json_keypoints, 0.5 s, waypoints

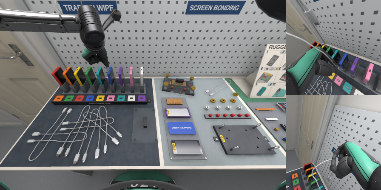R 561 220 503, 7 50 -86, 71 58 40, 0, tips 17 40 107, 19 53 108, 6 45 65, -10 42 57, -22 41 52. L 547 173 227, 23 -17 -96, -59 -81 0, 0, tips 15 -40 125, 16 -52 126, 6 -44 67, -10 -42 59, -22 -41 54. Base. Head 0 43. Camera 118 1 489, 67 0 -74, 0 -100 0
{"right": {"points": [551.9, 159.3, 606.7, 553.7, 213.8, 499.3, 567.9, 225.3, 507.3], "thumb": [17.2, 40.1, 107.3], "index": [18.9, 52.8, 108.2], "middle": [6.5, 44.6, 64.5], "ring": [-10.1, 42.1, 57.3], "little": [-21.5, 41.1, 52.2]}, "left": {"points": [519.5, 194.1, 342.0, 540.8, 165.3, 227.1, 552.7, 181.5, 227.0], "thumb": [15.2, -39.5, 124.5], "index": [16.4, -52.4, 125.9], "middle": [6.4, -44.2, 66.8], "ring": [-9.8, -41.6, 59.4], "little": [-21.5, -40.9, 53.7]}, "base": [0.0, 0.0, 0.000], "head": [-0.001, 0.756]}

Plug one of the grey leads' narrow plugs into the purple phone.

{"right": {"points": [529.4, 171.8, 541.4, 503.2, 233.2, 441.2, 518.1, 245.7, 447.0], "thumb": [18.0, 45.3, 104.0], "index": [19.7, 48.0, 105.5], "middle": [6.4, 44.1, 64.9], "ring": [-10.6, 41.5, 57.8], "little": [-21.2, 40.8, 52.5]}, "left": {"points": [544.6, 161.5, 336.8, 573.3, 144.1, 221.2, 579.3, 163.2, 221.6], "thumb": [15.4, -45.8, 122.7], "index": [17.7, -42.6, 123.3], "middle": [6.4, -44.4, 66.8], "ring": [-9.8, -41.6, 59.5], "little": [-21.3, -40.9, 53.7]}, "base": [0.1, 0.2, 0.000]}
